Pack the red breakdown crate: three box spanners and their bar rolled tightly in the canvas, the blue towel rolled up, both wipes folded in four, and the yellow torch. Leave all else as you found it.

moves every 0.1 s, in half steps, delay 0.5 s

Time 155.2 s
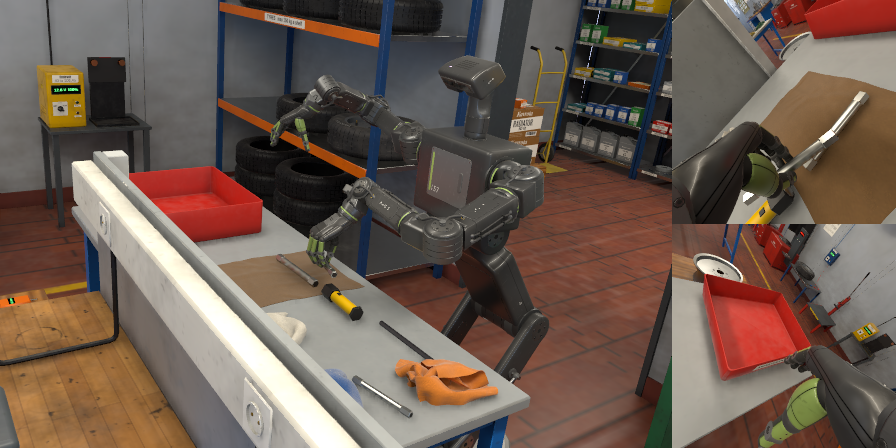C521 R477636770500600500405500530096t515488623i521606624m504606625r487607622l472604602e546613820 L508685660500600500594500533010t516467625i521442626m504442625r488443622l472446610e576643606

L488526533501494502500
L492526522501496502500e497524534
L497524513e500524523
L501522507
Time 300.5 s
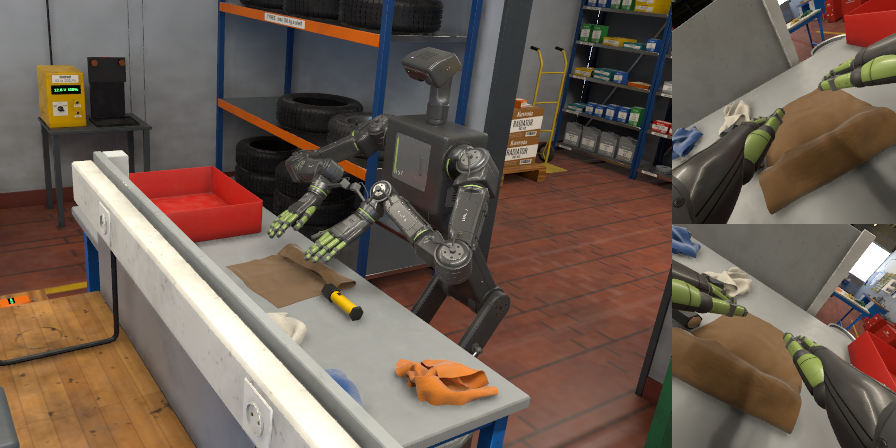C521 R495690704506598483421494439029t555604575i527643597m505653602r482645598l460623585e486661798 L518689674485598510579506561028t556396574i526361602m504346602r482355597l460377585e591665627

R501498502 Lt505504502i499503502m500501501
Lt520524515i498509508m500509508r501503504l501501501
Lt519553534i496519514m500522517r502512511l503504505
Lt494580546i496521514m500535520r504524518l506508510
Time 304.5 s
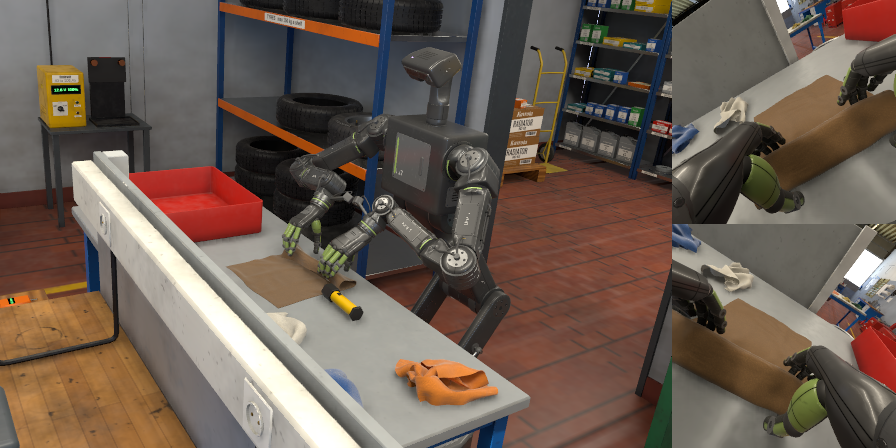C521 R496700705502598479421488440074t515505624i521601626m504588625r488588621l472590609e490666802 L519699674480598507579512560072t515494624i521404625m504410625r488410622l472408608e596670628

R499498498t500504500i500490500 L499498498t500495500i500507500m500502500l500504500
Rt500504500i501500500l500498500 L499498498t500496500i500505500m500505500r500505500l500504500
R499498498t499500500i501499500l500499500 L499498498i500504500
R499498498t500501500i500498500r500495500l500495500 L499498498t500498500i500505500m500505500r500504500l500503500
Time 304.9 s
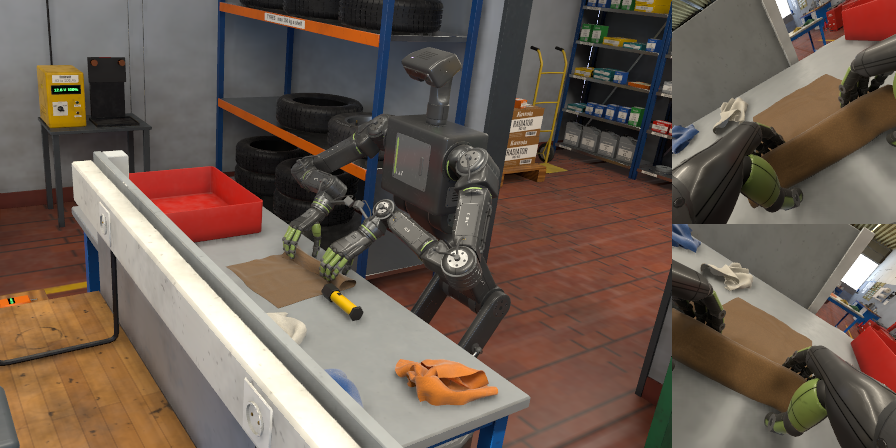C521 R496702705500597478421486440064t515509624i521592626m504585625r488584621l472586610e491668803 L519701674478597505579514560061t515490624i521414626m504415625r488415622l473413609e597670628

R499498498502500499500t500506499i500493499m500498499 L499498498502500499500m500505500
R499498498505500496500t501514498i500491499m500496499 L499498498505500496500t500497500i500505500m500505500r500504500l500503500
R499498498505500496500t501518497i500490499m500494499r500496500l500497500e491490492 L499500498503500495500t500498500i500501500m499500500r500504500l500504500
R499498498505500493500t501517497i500492499m500494499r500495500l500497500 L500500500505500493500t501491499i500505500m500502500r500505500l500504500
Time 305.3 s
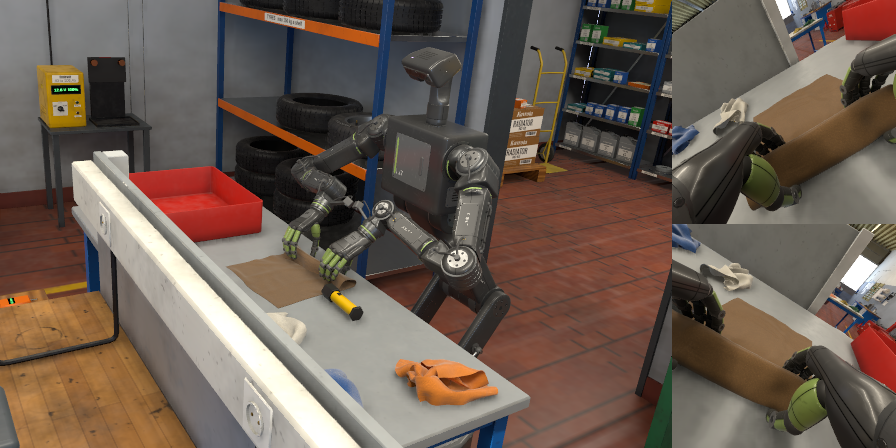C521 R495702705499597477422485440053t515513624i521582626m504581626r488581621l472583610e491668803 L518701674478597505579515560054t515486625i521417626m504417625r488419622l473418609e597670628

R499500498505500493500t501516497i499492499m500493499r500494500l500496500 L500498500505500493500t501484497i500508499m500504499l500504500
R500502500505500493500i499492499m500493499r500494500 L499498498505500493500t501482496i500510498m500506499
R501502502503500495500t501513498i500493499r500497499 L500500500t501483497i500509498m500507499r500505500l500503500
Rt500506500i500496500m500495500l501498500 Lt501487498i500508499m500506499r500506499
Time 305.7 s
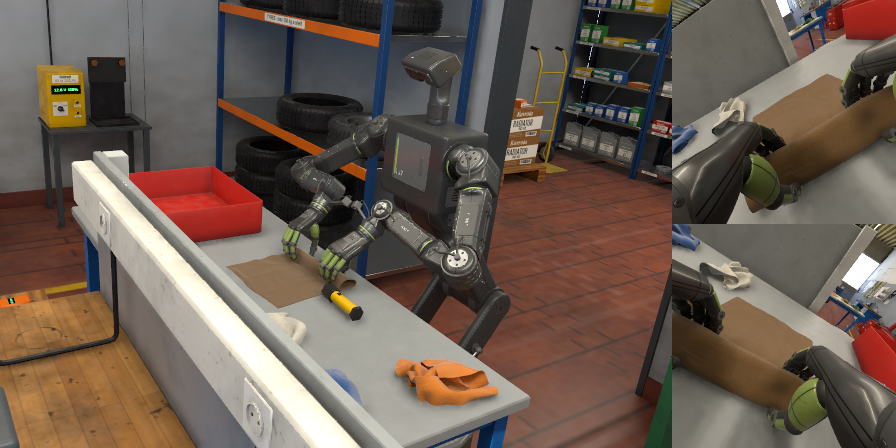C521 R495702704500598478421486440049t515515624i521579625m504580625r488578622l472578610e491667802 L518701674479598506579514560048t515484625i521421626m504421625r488422622l472420609e597670628

Rt500504500i500497500 L504504502502498499500l500502500
Rr500499500 Lt500495500i500504500m500503500r500503499l500502500
Rl500499500 Lm500503500r500502499
R503506500503500497500t500505499m500495499 L503504500500500497500m500504500
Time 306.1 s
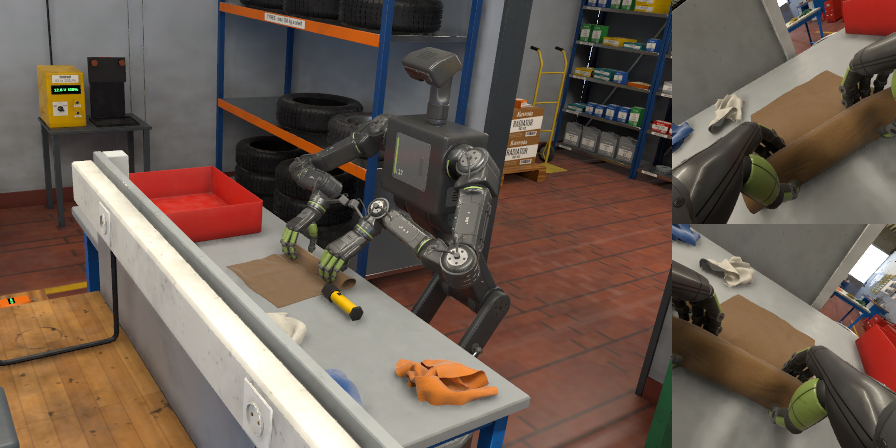C521 R494702704505598482421493439041t515520624i521575625m504578625r487577622l472574610e489665801 L517701673484598510579507560041t515479624i521424625m504422625r488424622l472425609e596669628

R500506500505500493500t500507499i500495499 L499506498504500492500t500494499r500501500l500501500
R497504497508502491500t500508499m500494499 L497506497507500489500l500501500
R496504495510502490500t500509498i500494499 L497504497508500488500i500504500
R496504498510500487500t500508499i500496500 L496504495508500488500
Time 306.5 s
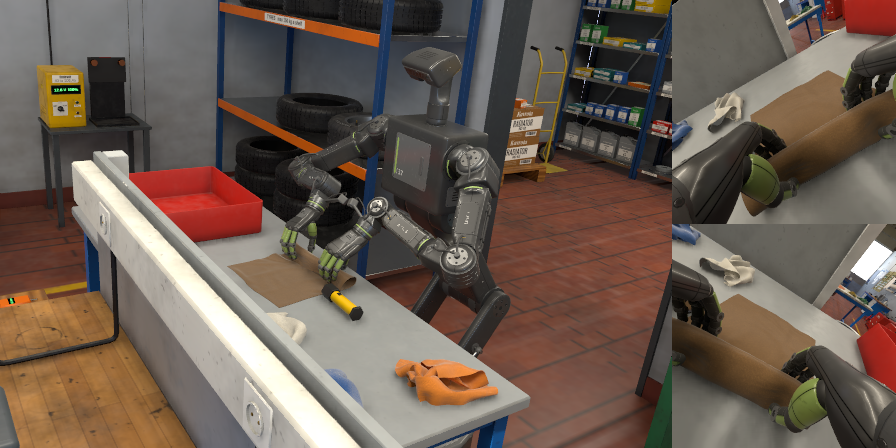C521 R494702704506598482421494439040t516521624i521575625m504577625r487576621l473572610e489665800 L517701673484598511579506561038t516478624i521426625m504424625r488425622l472428609e596668628

R496504498510500487500t500506499i500498500m500496500l500499500 L496504495508500488500t500492498i500505499m500504499r500501500
R496504498510500490500t500507499i500497500r500499500 L496502495507500489500l500501500
R496504498508500491500t500508499m500495500 L496502495507500489500t500491498m500504499r500502500
R497502497508500491500t500509498i499495499m500495499r500499500 L496502495508500491500t500490498i500505499
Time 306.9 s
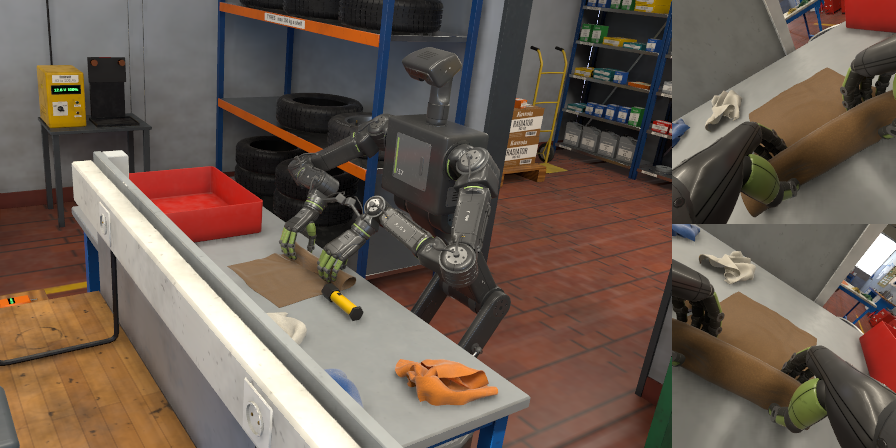C521 R494702703509598484421497439040t515521624i521574625m504577625r487576622l473572610e488665799 L517701673488598513579502561038t516478624i521426625m504425625r488425622l472429609e594668627

R495500497508500491500t500510498i499495499m500495499r500498500l500499500 L495500497508500491500t500490498i500505499m500504499
R493500495508500491500t501511498i499494499m500495499l500498499 L495498497506500492500t500490498i500506499r500502500
R493498495506500492500t501512498 L493496495506500492500t500490498i500506499m500504499
R495498497506500492500t501510498i500495499m500496499r500498500l500498500 L493496495506500492500t500491498i500507499m500504499r500502499l500502500
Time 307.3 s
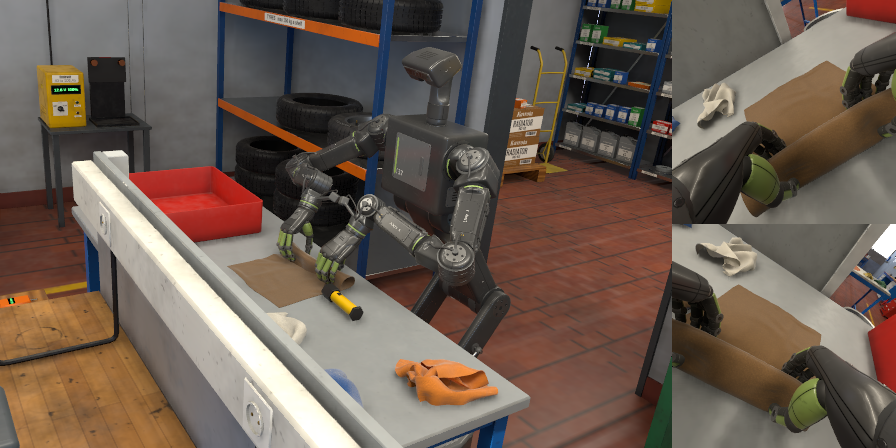C521 R492702702518598492421509439038t515521624i521573625m504575625r487575622l472571610e486663795 L516701672497598519579491560036t516477624i521428625m504426625r488426622l472429609e593666627

R495498497506500492500t500510498i500495499m500496499 L495496497505500493500t500494499i500505500m500503500r500502499
R496498495505500493500t500505499i500496500m500496500l500498500 L495498497505500493500
R495498494505500493500t500501500i500498500m500497500r500499500 L493498495505500493500t500501501i500501500l501499500
R493498495505500493500m500498500 L493498495503500495500t499506501i500498500m500499500r500499501l501496500
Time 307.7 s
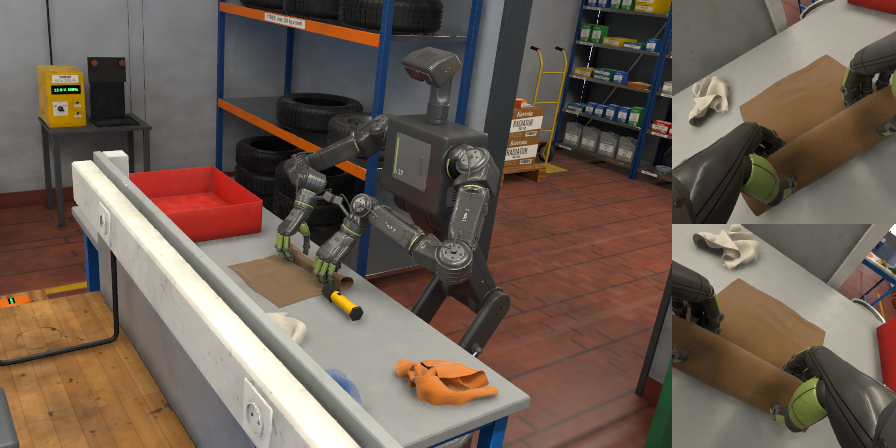C521 R491702701525597498422519440030t515526623i521570624m504572625r487573622l472570610e485662792 L515701671504597525578481559028t516471623i521430625m504428625r488428622l472430609e591666627

R493498495503500495500t500498501i500501500m500501500l500502500 L493496495503500495500t499509502i500496501m500498501r500498501l500495500
R493496495502500496500t499494502i500504501m500503501r500501500l500506500 L493496495503500495500t499510501i500496500l500495500
R493496495502500496500t499492502i500505501m500504501l500507500 L493496495502500496500t500506501
R493496495503500497500t499493501 L495496494502500496500m500499500r500499500
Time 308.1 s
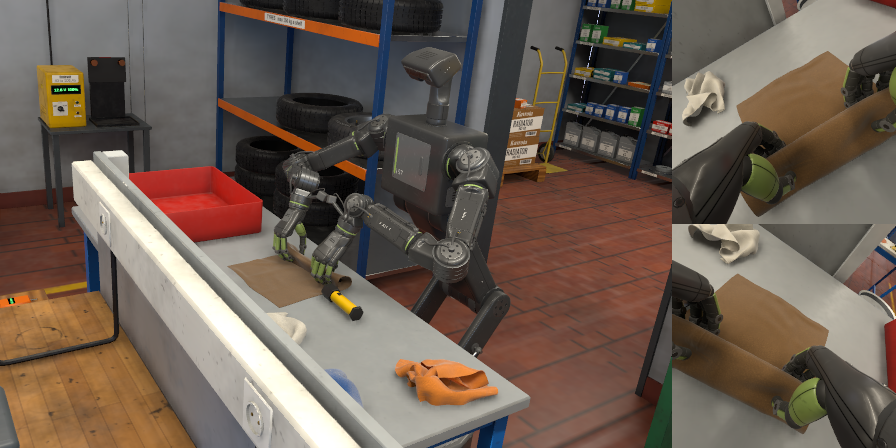C521 R490701700531595502424526441023t516531623i521568624m504569625r487571622l472568609e484661789 L513701670510595530577474558022t516468623i521433625m504430625r488430621l472432609e589665627

R493496495503500497500 L495496494503500497500i500499500
R493496495503500497500r500501500l500501500 L493496495503500497500r500499500e493490498
R495496494503500497500 L493496495
R493496495502500496500i500501500m500501500l500501500 L493496495502500496500m500499500r500499500l500499500
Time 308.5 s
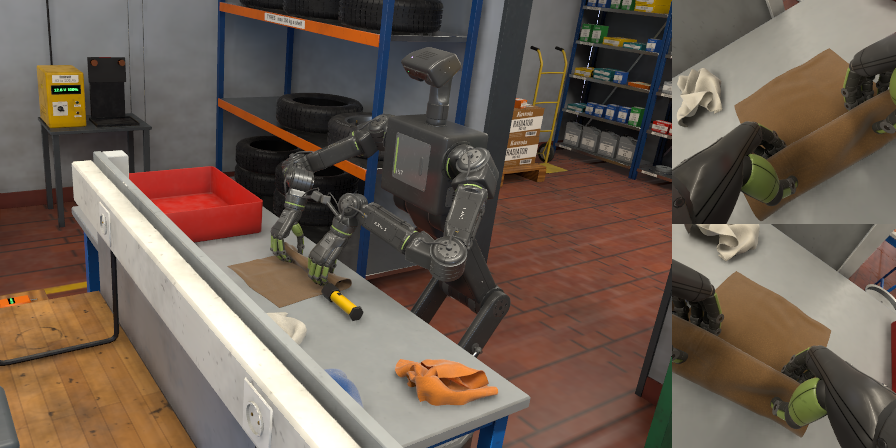C521 R488701699535594505425531442025t516528624i521568625m504569625r487571622l472569609e484660787 L511700669514593533576469558032t515476624i521430626m504429625r488429622l472427609e587664627

R493496495502500496500 L493496495
R495496497 L493496495502500499500
L499496498502500499500
hold
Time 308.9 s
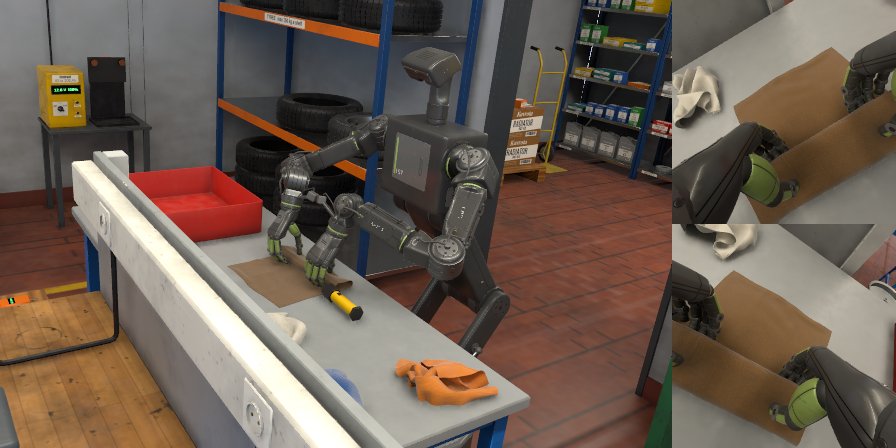C521 R487701698537593507426534442035t515521625i521572625m504572626r487572622l472574609e483660785 L510700667516592535575465557036t515479625i521428625m504428625r488428622l473426609e586662627

hold
hold
hold
hold
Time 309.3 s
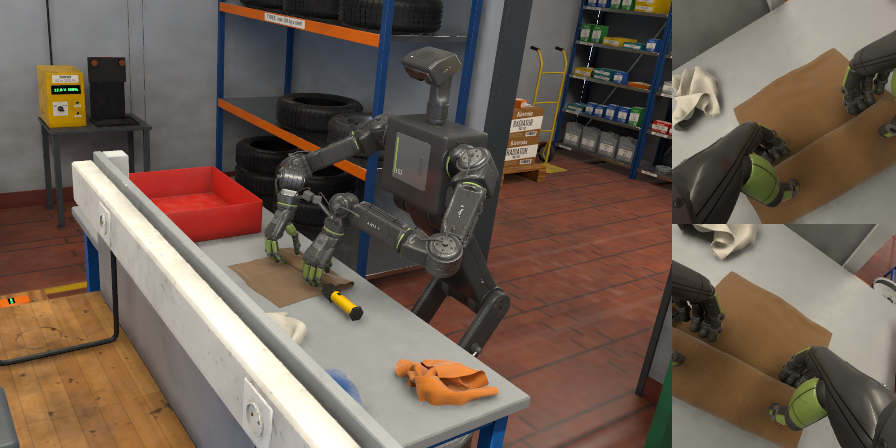C521 R485700697540591509427537443036t515521625i521573625m504573626r487573622l472575609e483659783 L508700666518592536574463556037t515479625i521428625m504427625r488427622l473425609e584661627

R500496500
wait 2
R501498502
hold
Rt500499500r500501500l500501500 Lt500501500i500499500
R501498502495500507500 L501498502495500507500
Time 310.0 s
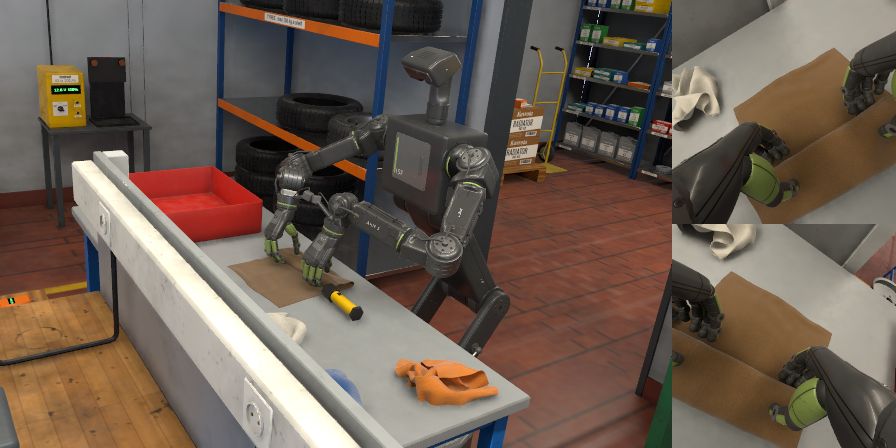C521 R485700697540591508427537443036t515521625i521573625m504573626r487573622l472575609e483659782 L508699666519591536574463556037t515479625i521428625m504427625r488427622l472425609e584661627

R501496502489500514500m500501500 L501496502489500514500r500499500l500499500
R504494502487500519500 L501494502485500520500
R504494502485500520500t500499500i500501500r500501500e501502520 L501494502485500520500t500501500m500499500
R500496500485500517500 L500498500488500517500
R497496497489500514500 L499498498490500516500
R496496495492500512500 L496496498490500513500
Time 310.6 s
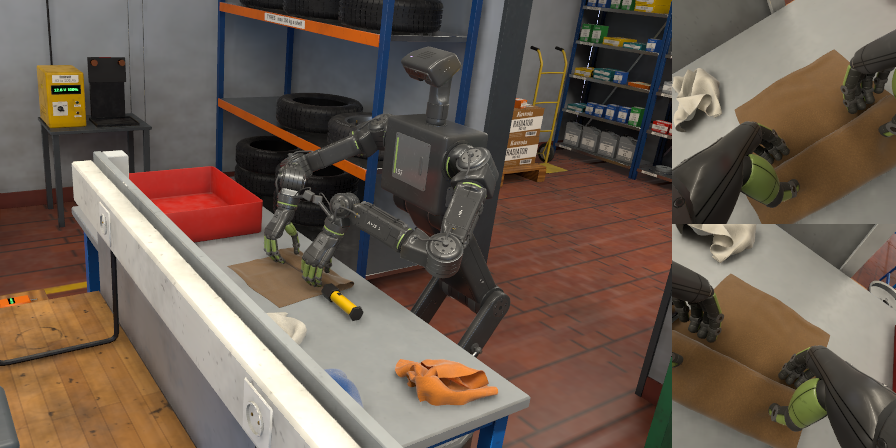C521 R484700696536593506425533442037t515521625i521573625m504573626r487574622l472576609e483659783 L508699666516593534575466557038t515479625i521427625m504427625r488427622l472425609e584662627

R495498497492500509500 L495496497492500509500
R493498495494500508500 L493498495494500508500
R491500495495502507500 L492500494495500507500
R492500494 L491498492
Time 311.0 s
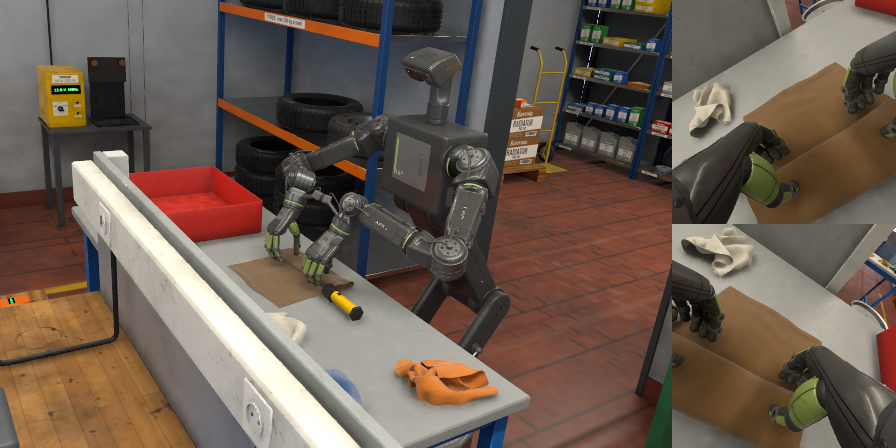C521 R484700696525597497422518440039t515520625i521574626m504574626r487574622l472576609e483660788 L507699666504597525578481560039t515480625i521427625m504426626r488426622l472424609e587663626

R491500492498500504500t501503499 L491498492498500504500
R491500492497500505500 L491498492497498505500
R491498492497500505500 L491498492
R491498495497500503500 L491496495497500503500
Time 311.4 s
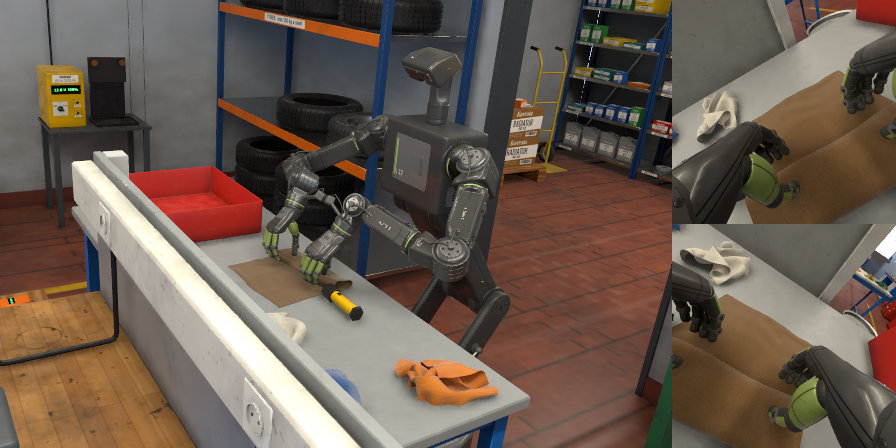C521 R482699695517598491421508439040t515518625i521574626m504574626r487575622l472576609e484661790 L505698664495598518579492560040t515481625i521427625m504426626r488426622l472424609e589664626

R489498493495500504500 L491496495497502505500
R491498492497500505500 L492498494497500505500
R492496494498500504500t499500501 L492498491
R491496492497500503500 L491498492498500504500
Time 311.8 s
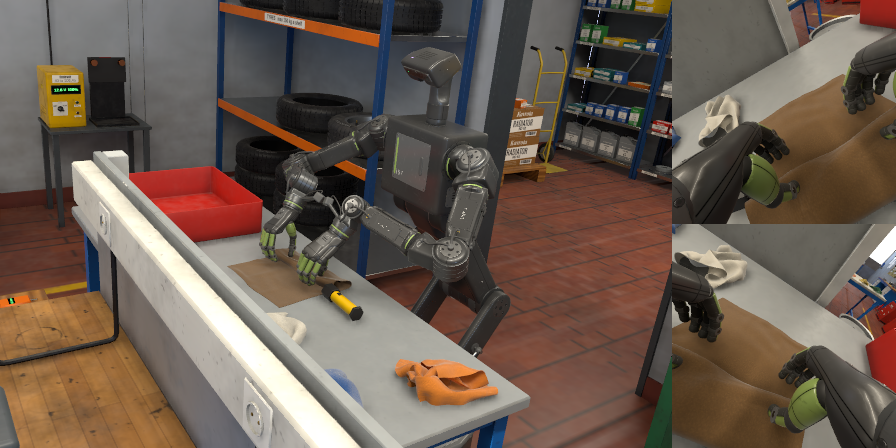C521 R480699693514598489421504439039t516519624i521574626m504574626r487575622l472576609e484661789 L503699662493598516579496561040t515481625i521427625m504426626r488426622l472424609e589664626

R491498492495500504500 L489496493497500505500
R491498492497500505500 L491498495495500504500
R491498495498500504500 L491498495497500503500e496494498
R495498497t499502499
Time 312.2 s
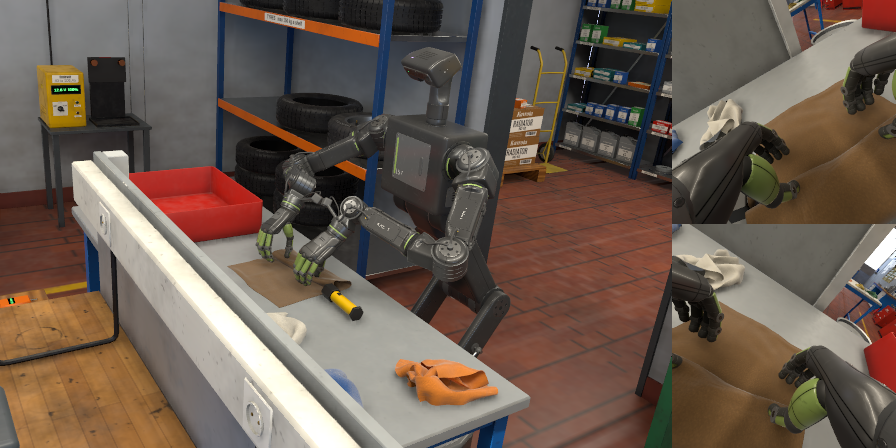C521 R477699691511598487421501439039t516520624i521574626m504574626r487575622l472576609e484661788 L501698661490598514579499561040t515481625i521427625m504426626r488426622l472424609e588664627

R499498498498500501500t499503499 L500498497500500503500
hold
L501496502
hold
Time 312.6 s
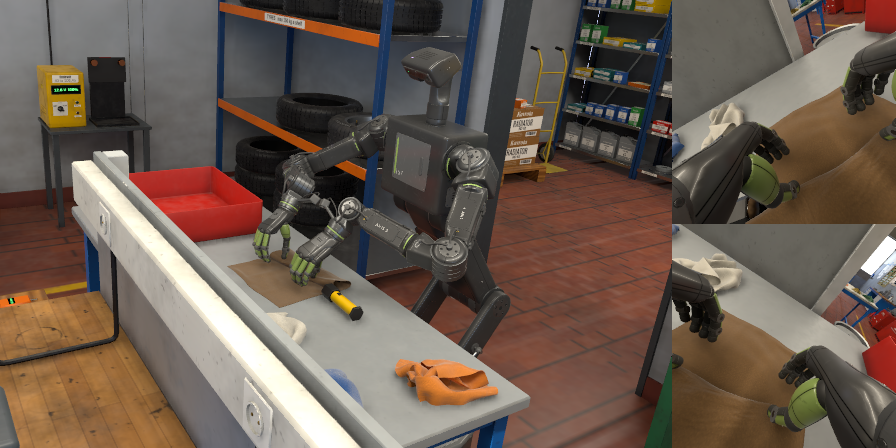C521 R475699689508598485421497439040t516518625i521574626m504574626r487575622l472576609e484662788 L498698659487598512579503561040t515481625i521427625m504426626r488426622l472424609e588664627

R503492503t498500500i500502500m500502500r500502500l500503500 L503492503t500502500i500497500m500498500r500497500l500497500
R507482505 L507482505
R509476508t499496500i500504500m500505500r500504500l500505500 L511476507t500504500i500495500m500496500r500495500l500495500
R513478510t501496500 L513478510
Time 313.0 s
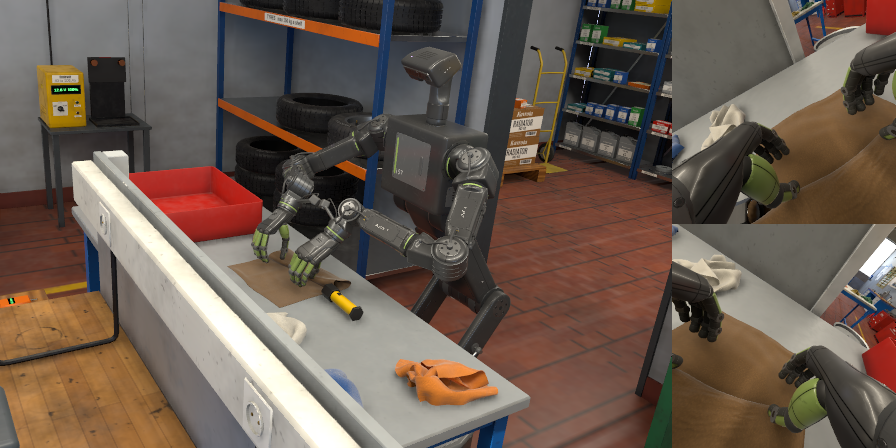C521 R474699688508598484421496439039t515519624i521574626m504574626r487575622l472576609e485662787 L498698658486598512579504561040t515481625i521427625m504426626r488426622l472424609e588663626

R516484510t501493500i500505500m500505500r500505500l501504500 L516484510500500497500t500505500i500495500m500495500r500495500l500495500
R516488513l501504500 L517488512
R517492515502500499500t500494500i500506500m500505500r500506500l501503500 L517492512t500506500i500495500m500494500r500495500l500496500
R520496515l500502500 L519496513l500497500
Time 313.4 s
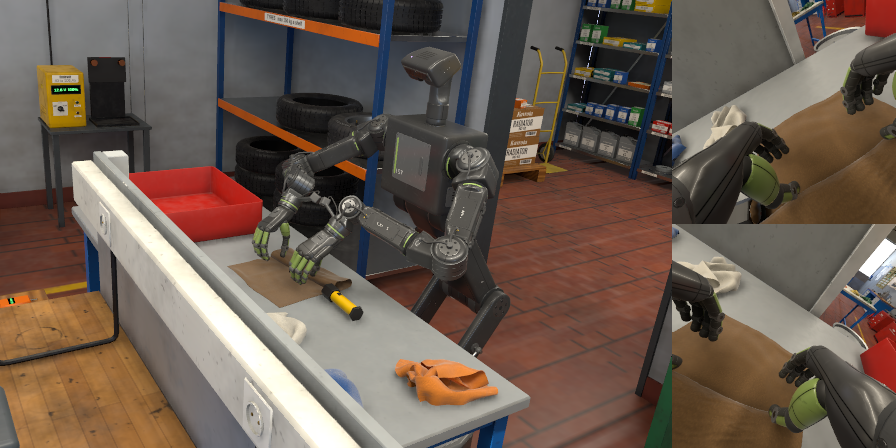C521 R475697689508598484421496439041t514519624i521576626m504575626r487576622l472578609e484661788 L498696659486598512579504561043t515482625i521424625m504424626r488423622l472422609e588663626

R520496515t500494500i500506500m500506500r500506500l500505500 L520496515t500506500i500495500m500494500r500495500l500495500
R520496515e498496510 L520496515i500496500r500496500
R520498515t501494500i500505500m500506500r500505500e498494510 L520498515t500506500i500494500m500495500r500494500l500496499
R519498513e501498507 L518498516l500497499
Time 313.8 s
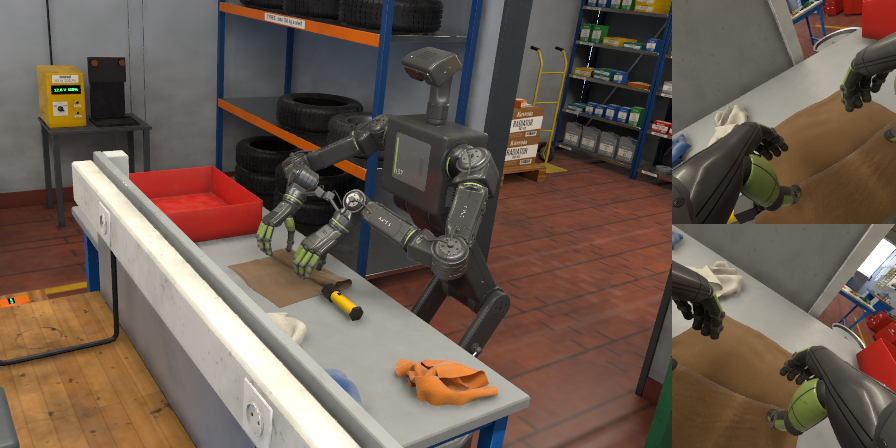C521 R478694692508598484421496439053t515513624i521580626m504581626r487581622l473584609e484660789 L501693661487598512579503561053t515487625i521419625m504419626r488418622l472416609e588662626

R519500513t500495500i500505500m500505500r501505500l500504499 L517500515t500506500i500495500m500495500r500495500l500495498
R517504512t500496500 L519504513
R516508513t500495500i500505500m500505500r500505500l500506498 L517508512t500505500i500495500m500495500r500495500l500496498
R514512511498500501500 L514510511500500503500
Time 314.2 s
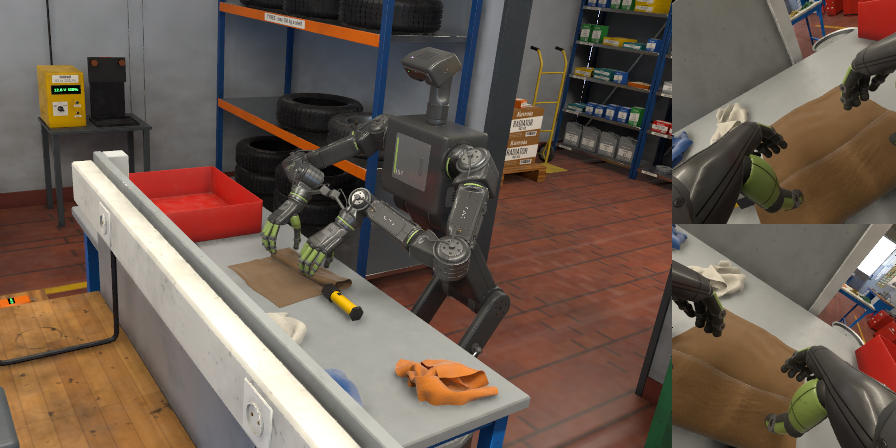C521 R482693695508598485421497439064t515507624i521587626m504587626r487587622l473589609e484660791 L505693664487598512579503561064t515493625i521414625m504413626r487413622l472411609e589663626

R513514510497500503500t500496500i500504500m500504500r500504500l500504498 L513514510498500504500t501504500i500496500m500496500r500496500l500497499
R511516507r500503500 L510518510l501499500
R508518506500500503500r500502500 L508518506498500501500e506504501
R505516503500500503500 L505516503498500501500l501500500
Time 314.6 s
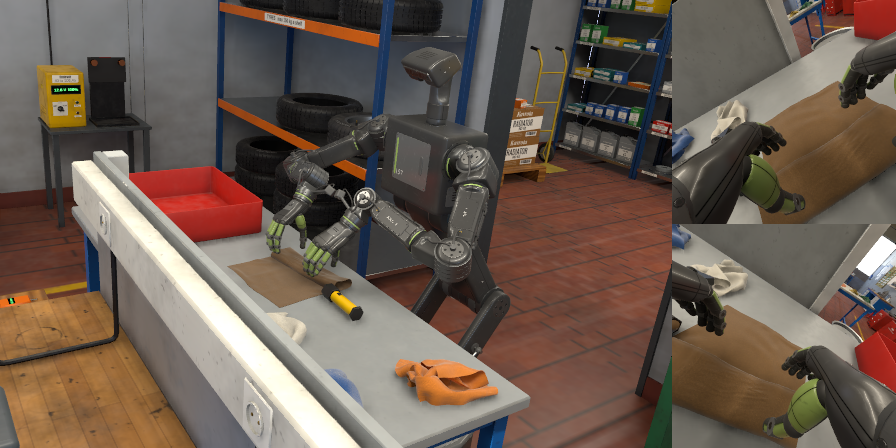C521 R485694697508598484421497439075t515502624i521592626m504592626r488592622l472593608e484660793 L509693667487598512579503561076t514499625i521408625m504408626r487408622l472406607e590664626

R504514502498500501500l499503499 L504514502498500501500t500498500i500502500l500499500
R504514502 L504514502t500493501i500504501m500502500
R501512502t500503500r500499500 L503512500t500499500i500501500m500500499
R501512502t500508501i500497501m500499500r500495500l500498501 L501512502i500499500
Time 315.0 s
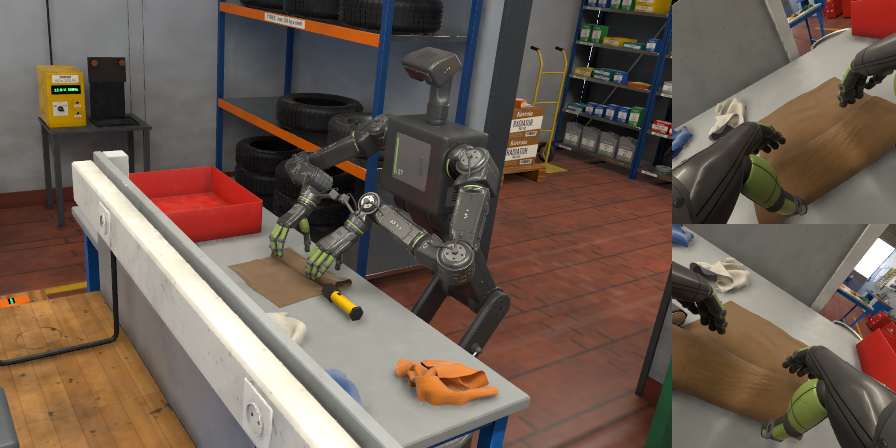C521 R488698699507598483421495439084t515497624i521596626m504596626r487597622l473594607e486662796 L511697669485598511579505561084t515503625i521404625m504404626r487403622l472403606e593666627

R503510500t500502500i500499500m500500499l500496502 L500510500t500501500i500499500m501500500r500506500l500504502
R502504499t500509501i500495501m500497500r500495500 Lt500493500i500504500m500502500r500507500
R499498498498500501500t500500499i500498499m500496499r500498500 L499500498498500501500t500497500i500504500m500505501r500504500l500502501
R499498498i500498499m500496500 Lm500504500
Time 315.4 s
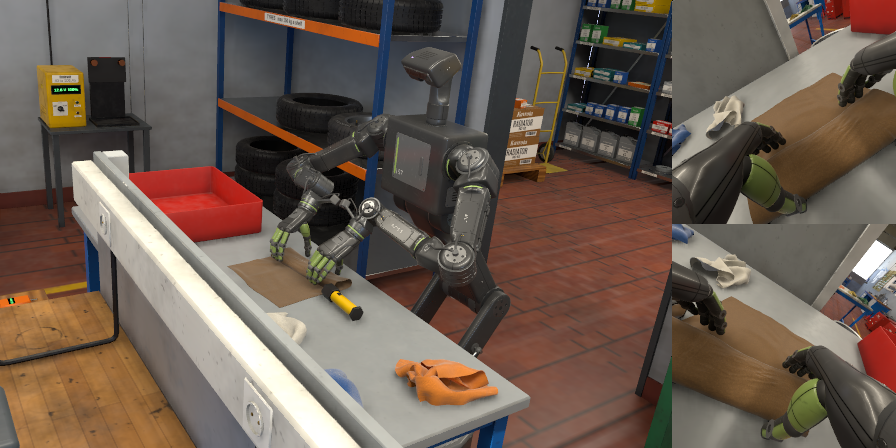C521 R488701699506598483421494439084t515497624i521596626m504596626r487597622l472596607e487664797 L512700669485598510579506561082t515501625i521405626m504404626r487403622l473404606e594667627

R496500498t500501499i500499499m500495500r500498500l500498501 L499498498t499497500i500503500m500505500r500501500l499500500
Rt500501500i500501500m500499500r500496500l500496501 L497498497
R499498498t500511501i500495501m500497500r500495500l500496501 L497498497i500504500m500504500r500504500l500503501
R499498498t501520500i500490501m500495500r500496500l500497501 L497498497500500503500t500496500
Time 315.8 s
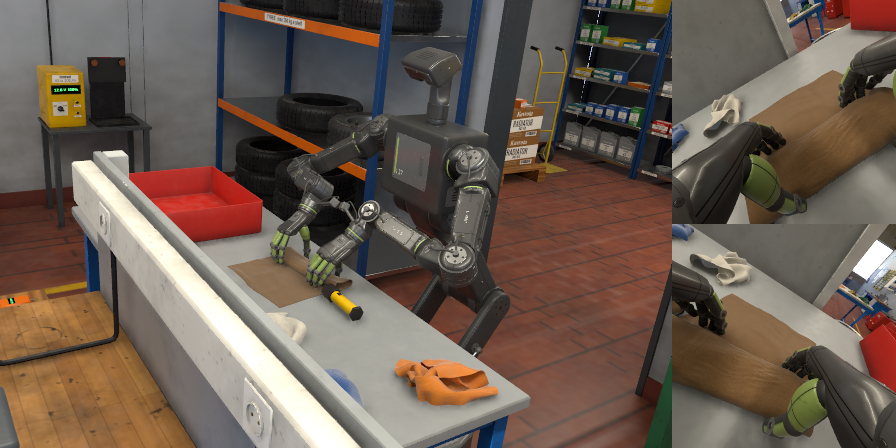C521 R488703699506598483421494439076t515503625i521593626m504595625r487592622l472593608e488665797 L511702669485598510579506561078t516500625i521407626m504405625r487409622l473408608e594668627

R497498497498500501500t501526498i500487500m500493500 Li500504500m500504500r500504500l500504501
Ri500489500r500498500l500499500 L499500498r500503500
R499500498t501522497i500489499m500492499r500498500l500498500 L499500498t500496500i500504500m500505500r500504500l500504500
R497500497500500503500t501522497i499488499r500497500l500497500 L497500500
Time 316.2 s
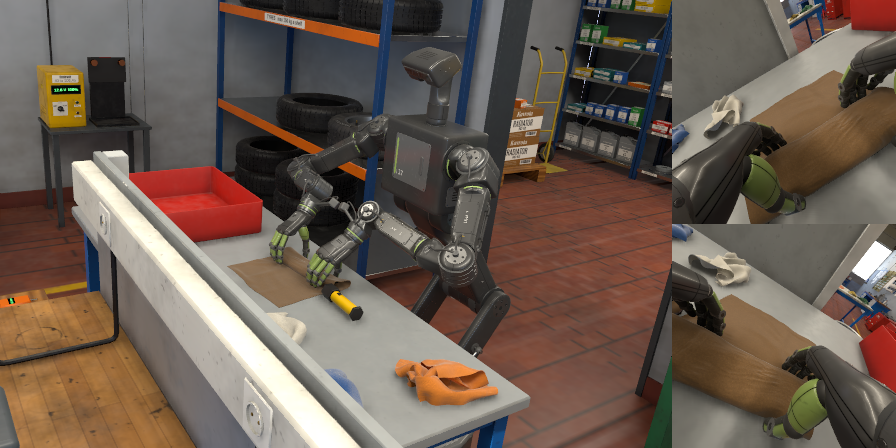C521 R487703699506598482421494439073t515503624i521592625m504591625r487589622l472590609e488665797 L511702668485598510579506561073t515498625i521411626m504411625r487410622l472408608e594668627

Rt501522497i499487499m500491499r500497500 L497500500498500501500t500490500i500504500m500505500r500504500l500503500
R497504500t501520497r500496500l500497500 L499498498t500499500i500499500m500501500r500504500l500503500
R497504500t501514499i500491500m500492500 L499500498t500490501i500504500m500503500r500504500l500504500
R497504500498500501500t500508500i500495500m500494500 L497500497t500481499i500509499m500505499
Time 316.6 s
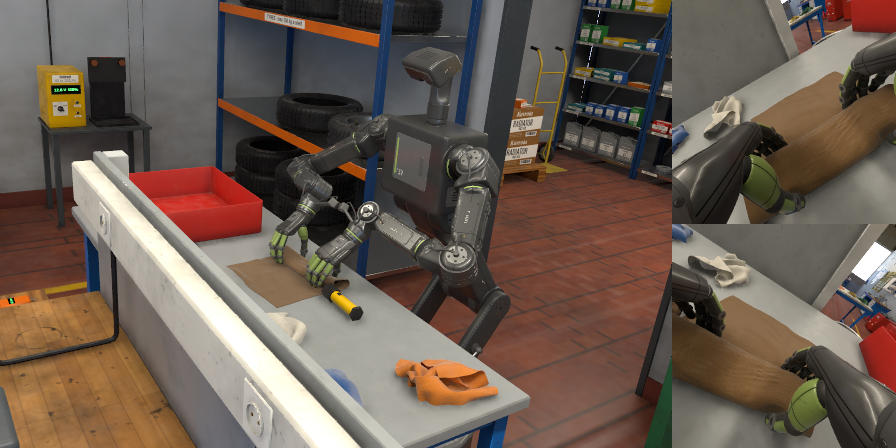C521 R487703698505598482421493439064t515510625i521589626m504590625r488586622l472587610e488665797 L510702668484598510579507561068t515497624i521414626m504414625r487414622l472413609e594668627

R497504500t500507500 L497500497498500501500t501473498i499513499m500507499
R497504500t500509500 L497500497
R499504498t500511499i500495500 L499500498t501474498m500508499r500504500l500501500
R499502498t500512499i500494500 L497500497t500478499i500511499m500507499
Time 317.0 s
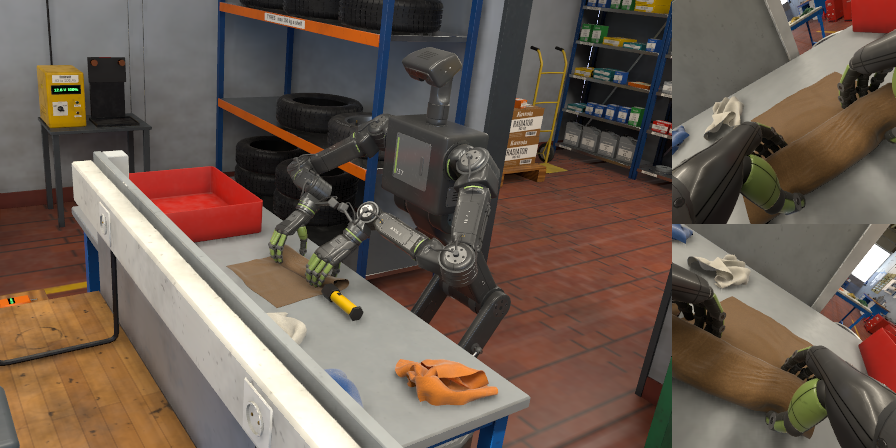C521 R486703698505598482421492439063t515510624i521587625m504589625r488583622l472584610e488665796 L510702667483598509579508561067t516497624i521415626m504416626r487418622l472417609e594668627

R499502498500500503500t500513499m500494499 L497500497t500485499i500508499m500506499
R499502498t500514499i500493500 L497500497t499491500i500504500m500504499l500501500
R499504498t500516499i500492500
Rt500517499m500493499 L500500500497500503500t499488500i500504500
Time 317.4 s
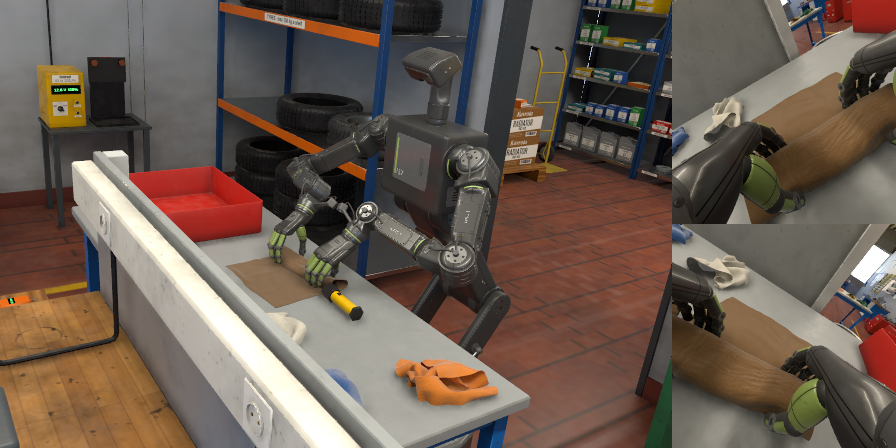C521 R486703697504598481421492439063t516509624i521587625m504588626r488582622l472583609e488665796 L509702667483598509579508560064t516495624i521417625m504416626r487419622l472419609e594667627

Rt501518499i500491500 Lt499487500i500505500m500504500
Rt501519498 Lt499485500i500506500
Rt501521498i499490500 Lt499484500
R501502502502502499500t501522497m500492499 L500500500503500497500t500483500i500507499m500505499
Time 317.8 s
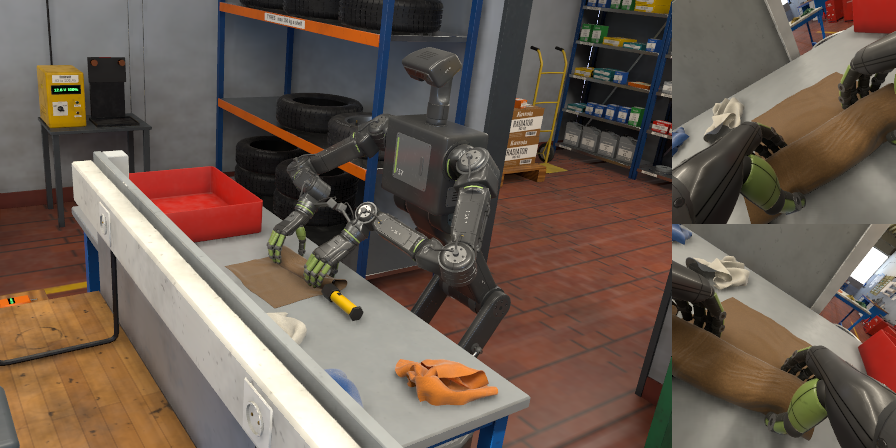C521 R485703697504598481421491439063t515509624i521586625m504588625r488581622l472583609e488665796 L508702666483598509579508560065t516497624i521417625m504417625r487420622l472420609e594667627

R500500500506502492500t501523497i500489499 L500498500508500491500t500482500i500508499
R498498501511500486500t501524497i500488499m501491499r500499500l500499500 L499494498510500487500t500481499
R498498501513500484500t501522497r500498500 L500494500510500484500t500480499i500509499m500506499
R500498500513500484500t501518498l500498500 L498496501512500483500t500480498i500510499m500507499r500504499l500502500
